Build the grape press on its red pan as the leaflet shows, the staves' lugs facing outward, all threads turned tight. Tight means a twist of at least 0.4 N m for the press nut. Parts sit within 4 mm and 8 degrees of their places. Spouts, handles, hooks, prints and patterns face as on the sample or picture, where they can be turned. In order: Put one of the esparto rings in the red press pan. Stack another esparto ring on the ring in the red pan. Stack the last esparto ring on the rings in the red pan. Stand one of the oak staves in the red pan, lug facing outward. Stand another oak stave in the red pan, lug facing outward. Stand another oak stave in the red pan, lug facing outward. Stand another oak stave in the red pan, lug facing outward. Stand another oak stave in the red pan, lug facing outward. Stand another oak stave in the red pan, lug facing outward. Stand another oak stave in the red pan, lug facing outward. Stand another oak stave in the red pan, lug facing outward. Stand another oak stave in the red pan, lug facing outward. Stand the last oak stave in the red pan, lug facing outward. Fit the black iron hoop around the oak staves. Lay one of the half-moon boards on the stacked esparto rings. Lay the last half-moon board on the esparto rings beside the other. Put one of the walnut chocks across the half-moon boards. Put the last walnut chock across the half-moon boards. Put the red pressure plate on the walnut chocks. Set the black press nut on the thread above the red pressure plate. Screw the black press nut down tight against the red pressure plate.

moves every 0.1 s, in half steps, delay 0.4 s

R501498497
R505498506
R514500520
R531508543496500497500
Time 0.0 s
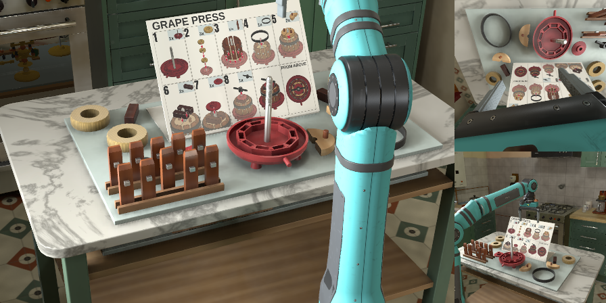C532 R541657644500600500419500442110

R548520563493500495500
R559536578489500492500
R564548582488500490500
R565556579487500488500
R562560578487500487500
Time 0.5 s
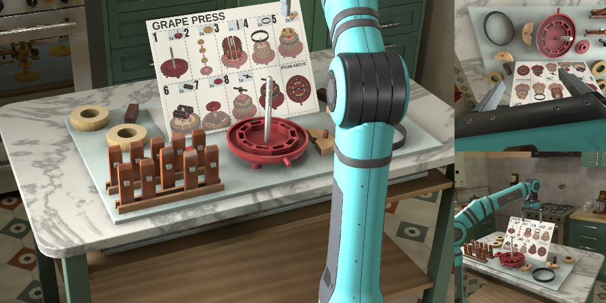C532 R545658649501600499419500442110

R561566577484500486500
R557570577484498486500
R555574573484498486500
R551576570484498486500
R548580568486498485500
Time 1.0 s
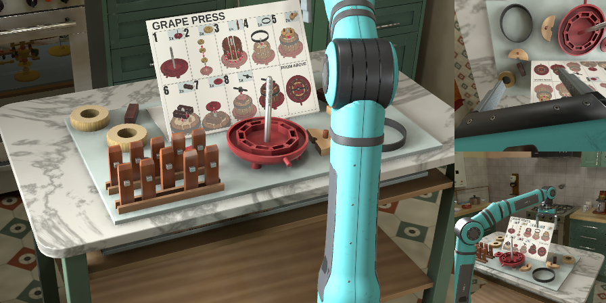C532 R559670668509599488419500442110

R546592564483496484500
R546618564478496478500
R545642562470498468500
R498490496501500497500
hold
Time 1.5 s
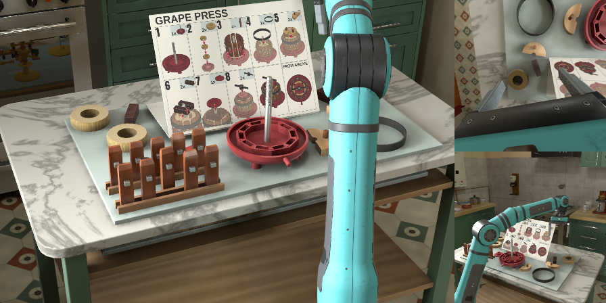C532 R571684685515597481420500440110

hold
hold
hold
R504488503497500495500
R509490509495498494500
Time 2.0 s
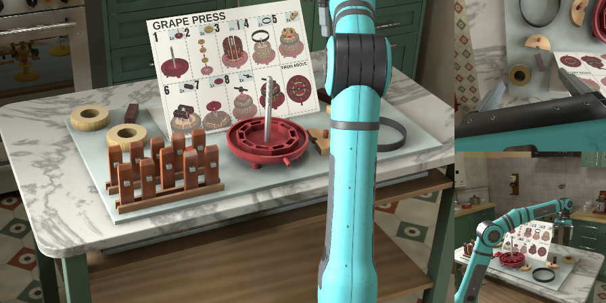C532 R573687689511598482420498440110

R516522523489498488500
R522564534485498483500
R526596538483498480500
R526608538484498481500
R523604533487498484500
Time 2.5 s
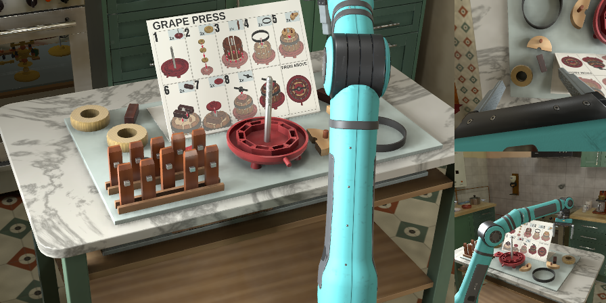C532 R574686691514597479421499439110

R518596527488498486500
R511576517
R505554506497500495500
R503530501
R501514497
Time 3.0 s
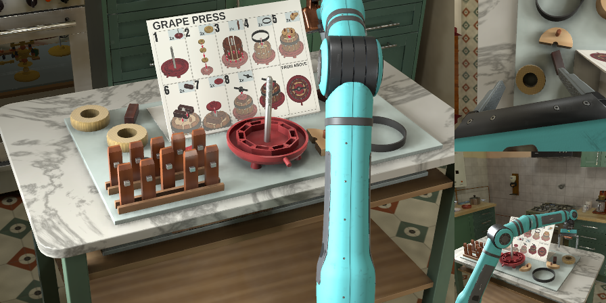C532 R579709700528591468422502438110

hold
hold
hold
hold
hold
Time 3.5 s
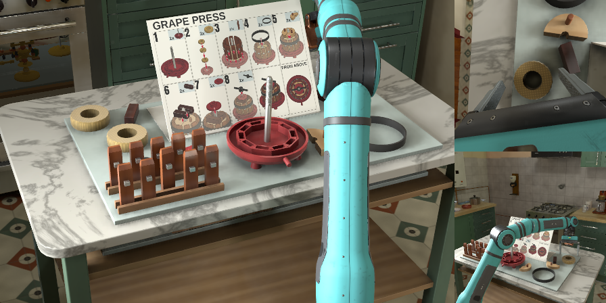C532 R580719702531589466422503438110

hold
R500494496
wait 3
R499514498
R499528498
R499538498
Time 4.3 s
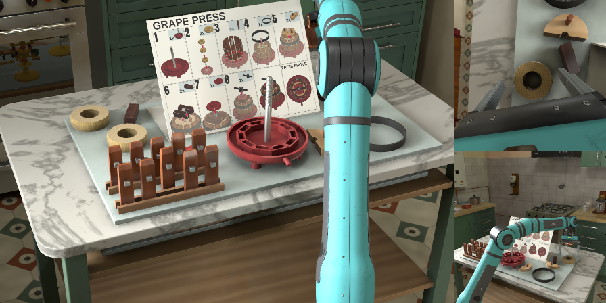C532 R580719702531589466422503438110

R498532496
R498520496
hold
hold
R501498497500498500472
hold
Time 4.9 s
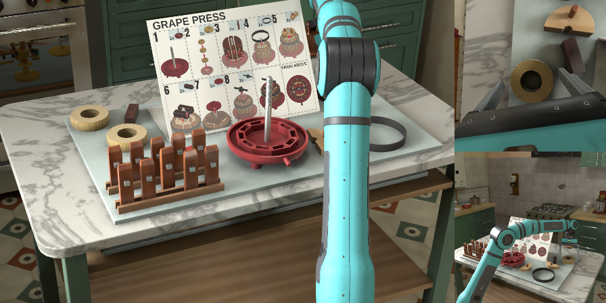C532 R580725702531589466422503438110

hold
hold
R499494498
R499478498
R502458495
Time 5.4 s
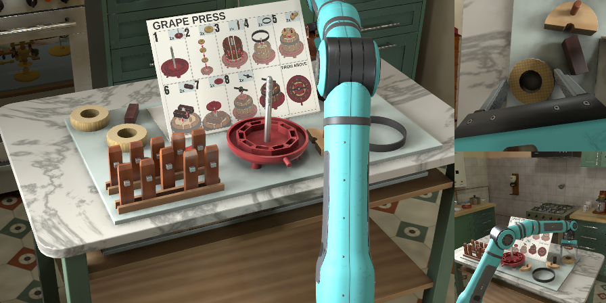C532 R580727702531589466422503437093

R516432487
R531412477
R541398466501498502500
R538392456501494502500
R531392446499490503500
R522392437499486503500
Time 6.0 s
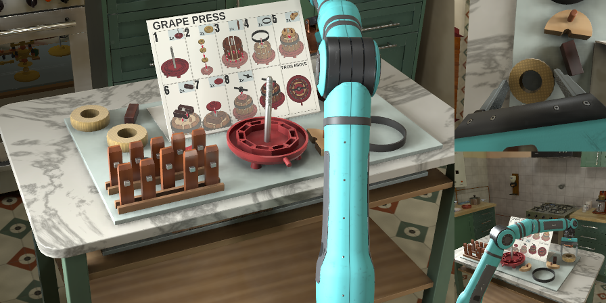C532 R581721701531589466422503437093

R509398428500484504500
R493404420502480504500
R476414413502478504500
R461424410501474502500
R447438408499472503500
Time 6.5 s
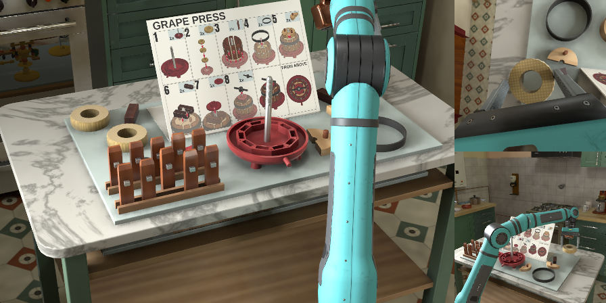C532 R589697692531589468426502433093

R438448408499472503500
R428458411499472503500
R424466411500472500500
R416474415500472500500
R413482416501474497500
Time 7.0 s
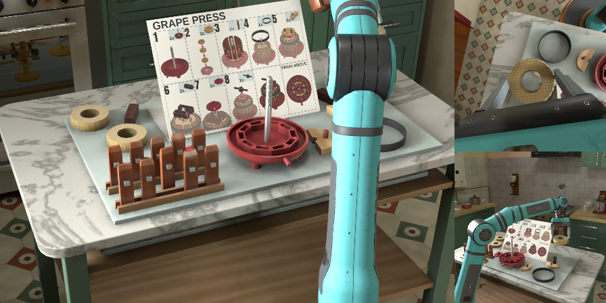C532 R583679672534590475440501420093

R409488418502474499500
R407492419501474497500
R407496419502474499500
R407500422501476497500
R408506424501478497500
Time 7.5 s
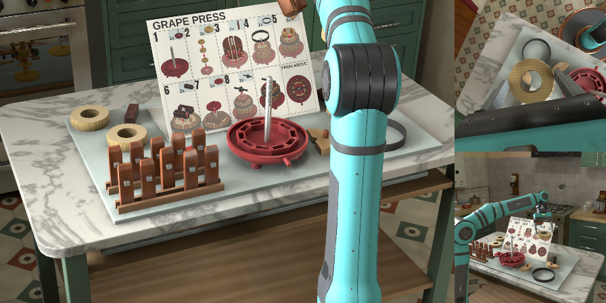C532 R565672653540590483460501409093

R406510424499480498500
R409516427500484500500
R415518433500488500500
R432518445500492500500
R448516459500494500500
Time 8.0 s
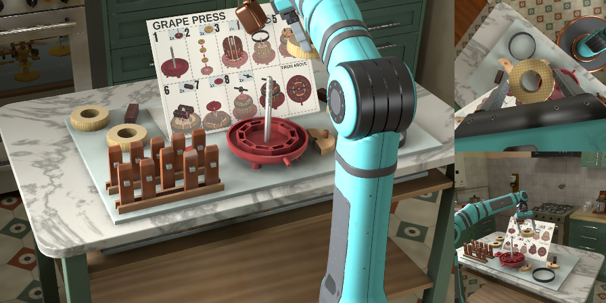C532 R546672636544589492477502403093

R469510475
R484504486
R495500494
hold
R501498497
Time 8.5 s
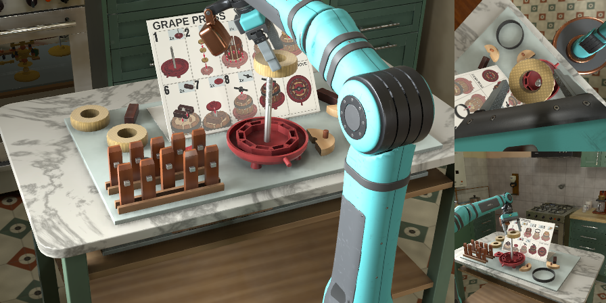C532 R526676621547588498489503401093

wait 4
R502498499
hold
hold
hold
R501514497
R501532497
R501560497
R502580499
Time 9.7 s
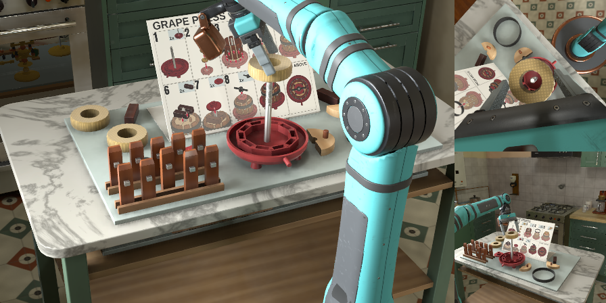C532 R524677619546589498489503401093

R502598499
R501606497
R501606497501500502500
R501600497
R499586498
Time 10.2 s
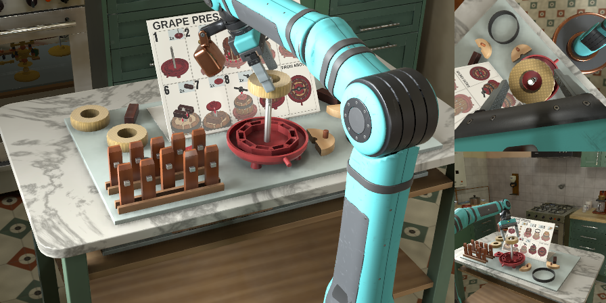C532 R524689619546589498489503401093

R499570498
R499550498
R501534497
R501518497
R501508497500500500513
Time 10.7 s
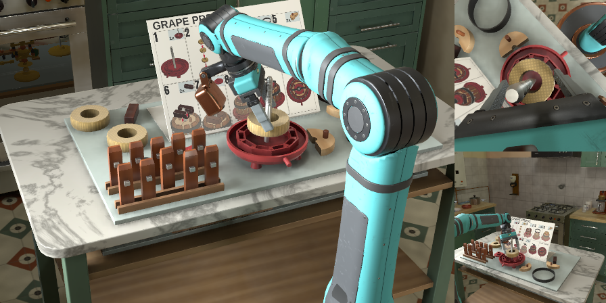C532 R524713619546589498489503401093

hold
hold
hold
hold
hold
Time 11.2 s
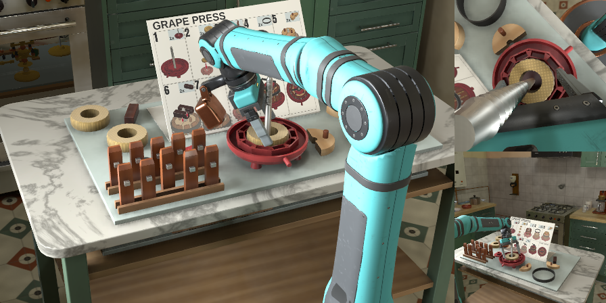C532 R524719619546589498489503401106

R501478497
R499456498
R490430498
R475420499500498500500
R441430498500492500500
R408448500500482500500
R386468500500474500500
R378478499500468500500
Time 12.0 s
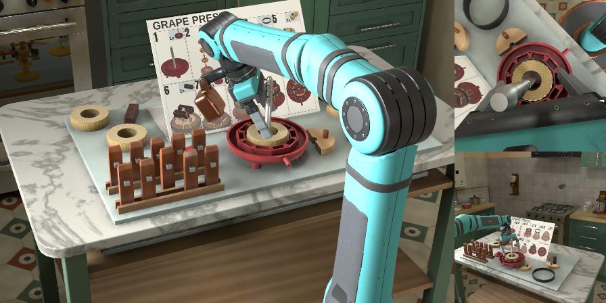C532 R524713619546589498489503401106

R377488500500464500500
R375494501500462500504
R375502505501460502500
R376510507501458502500
R377518509501458502500
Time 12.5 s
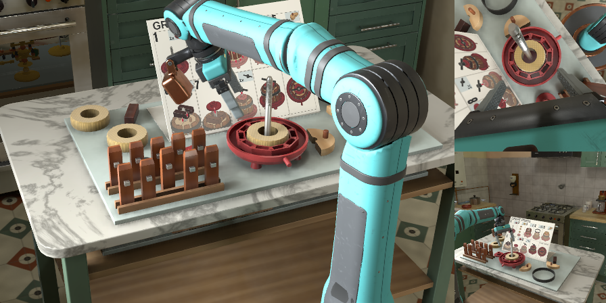C532 R504701620546589505504503400106

R378526512500458500500
R381538518500460500500
R387546524500462500500
R397554527499468503500
R412558529499474503500
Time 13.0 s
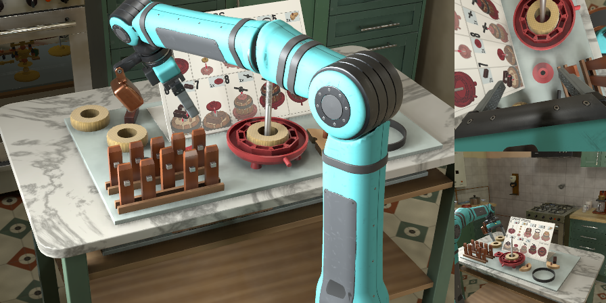C532 R475702621542589519535503406110

R437554525501484502500
R458542519500492500500
R477526512
R490514507
R497506504501498502500
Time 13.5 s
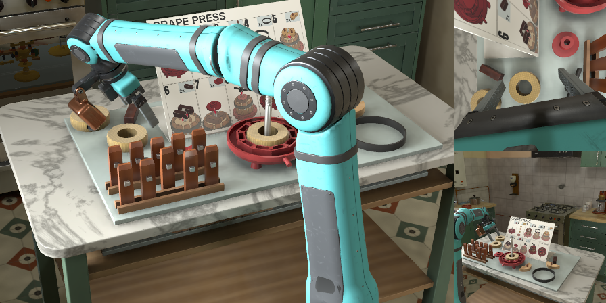C532 R449713626535589529559503420110

hold
hold
hold
hold
hold
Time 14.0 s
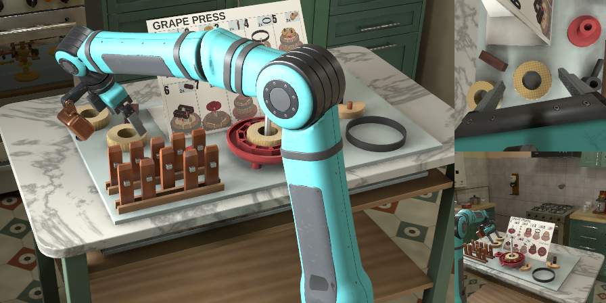C532 R443720629534589531562503422110

hold
R503498501
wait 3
R504506498
R502518499
R502530499
R502534499
R502528499
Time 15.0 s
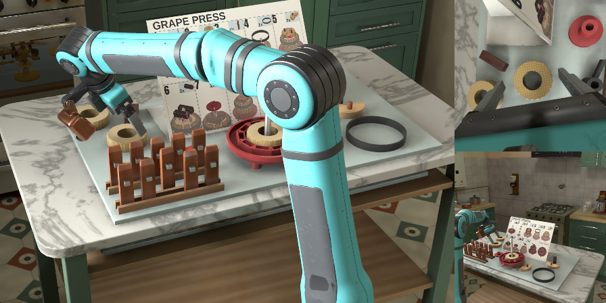C532 R443720629534589531563503422110

R502520499
R502512499
hold
hold
R503496501500502500472
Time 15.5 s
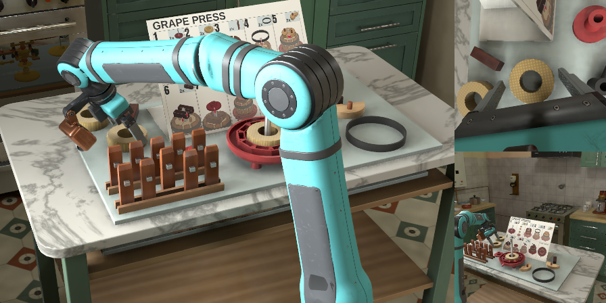C532 R443727629534589531563503422110

hold
hold
hold
R504494498
R504478498
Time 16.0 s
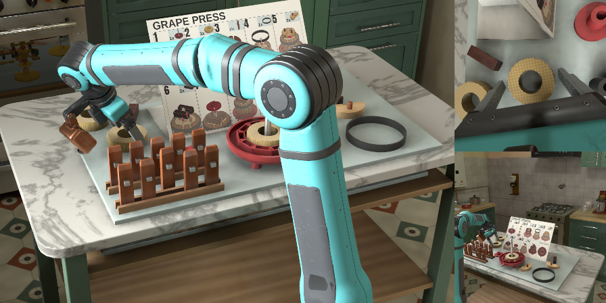C532 R443728629534589531562503422098

R505458497
R521430489
R544412480
R568400475
R581400475
R589406477
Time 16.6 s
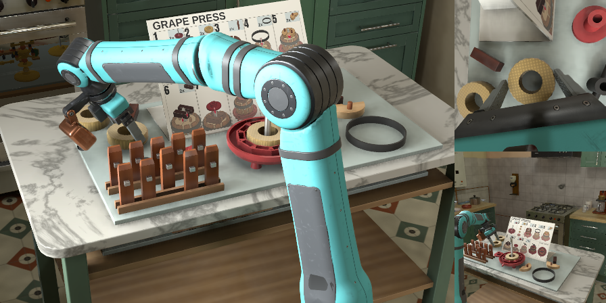C532 R443725629534589531562503422094

R596410481
R599416483
R605420485
R608426488
R612428491
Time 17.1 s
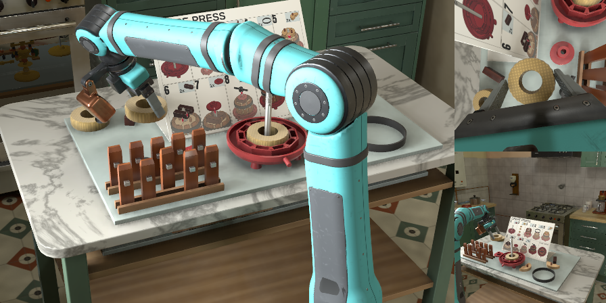C532 R457704624534589531562503422094

R614434491
R617440492
R623450494
R623460496
R622476497
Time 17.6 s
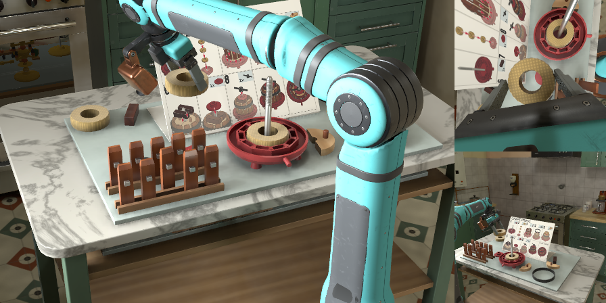C532 R481686621534589531562503422094

R613492497
R593504498
R569512499
R540512500
R521508498
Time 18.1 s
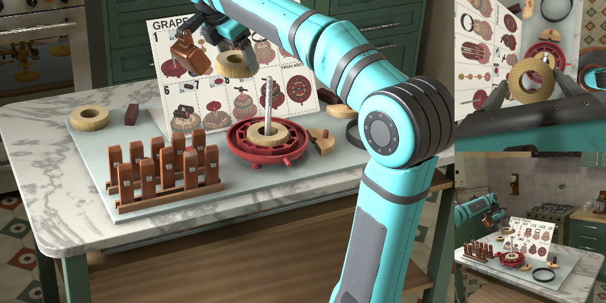C532 R509676620533589530562503422094

R508502498
R504500498
hold
hold
hold
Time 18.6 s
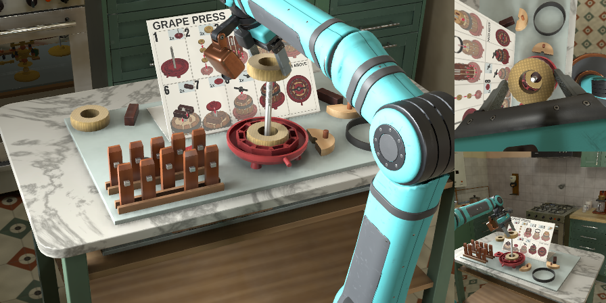C532 R523678620534589531562503422094

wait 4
R500498496
hold
hold
hold
R500514500
R501536502
R503568501
R502592499
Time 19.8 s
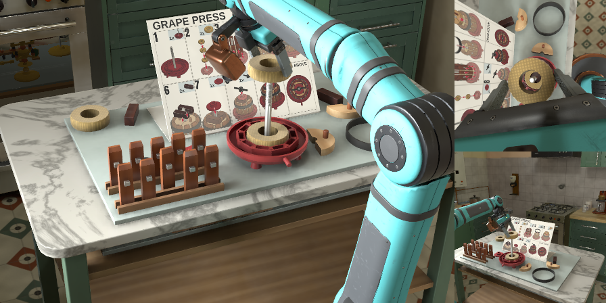C532 R524679620534589531562503422094

R501608497
R501610497
R501600497
R501582497
R501560497
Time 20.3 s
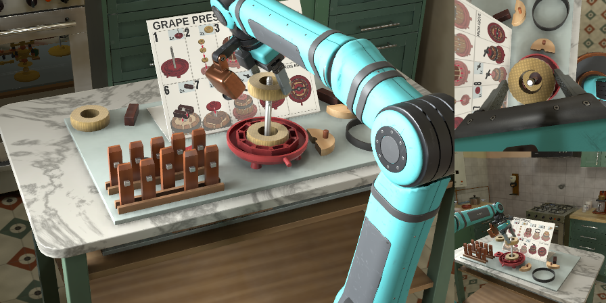C532 R524692621534589531562503422094

R501540497
R501520497
R499508498500500500512
hold
hold
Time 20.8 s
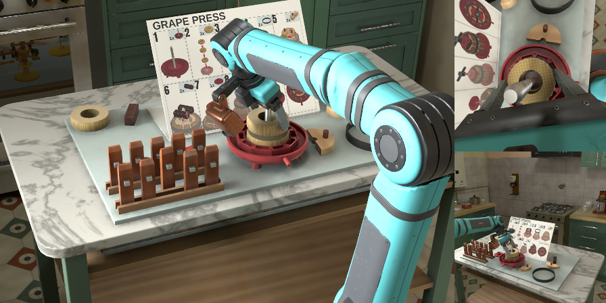C532 R524713621534589531562503422094

hold
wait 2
R501478497
R496460497
R470448493
R436452492
